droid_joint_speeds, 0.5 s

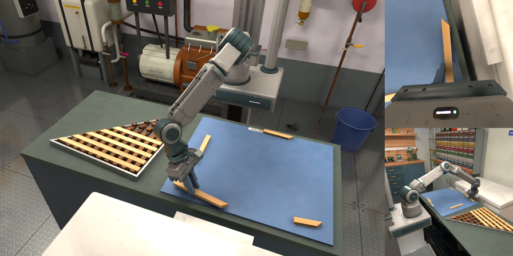R joints -14 63 -35 71 63 66 62, 713 37 39, 8 40 -91, 98 -18 0, 18. Torso joints 513. Base. Camera 1286 243 791, -73 -27 -63, -35 94 0

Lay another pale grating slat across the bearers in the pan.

[0.06, -0.02, -0.04, -0.16, -0.17, 0.31, -0.24, 1.00, 0.001, 0.000, 0.000, 0.000]
